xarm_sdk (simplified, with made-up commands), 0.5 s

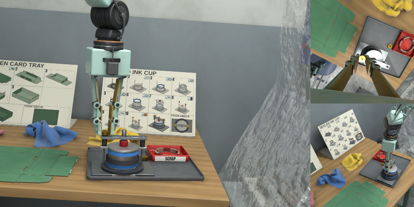R 642 -473 144, 0 0 -100, 37 -93 0, 25. Camera -554 -596 451, 98 -2 -18, -1 -100 7
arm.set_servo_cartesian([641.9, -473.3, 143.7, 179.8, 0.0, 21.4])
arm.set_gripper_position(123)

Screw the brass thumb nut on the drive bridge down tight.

arm.set_servo_cartesian([641.9, -473.3, 143.7, 180.0, -0.4, -21.5])
arm.set_gripper_position(173)
